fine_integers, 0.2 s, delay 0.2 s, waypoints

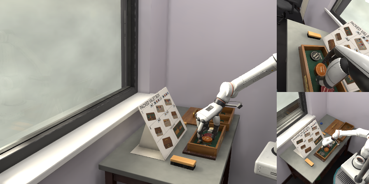R 445 188 46, 0 0 -100, 54 84 1, 34, tips 21 28 177, 22 103 178, 9 64 89, -14 61 79, -32 59 72. Base. Camera -90 1534 703, 58 -77 -27, -80 -60 1
44465,18764,4569,8834,30120,87,3428,2147,2792,17665,2165,10305,17775,927,6396,8921,-1421,6124,7924,-3155,5923,7207,0,0,0

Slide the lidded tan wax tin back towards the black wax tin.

44562,18757,5222,8957,30022,70,1863,2142,3854,17469,2226,9482,17636,931,6336,9004,-1462,6089,7926,-3028,5888,7328,-14,40,0
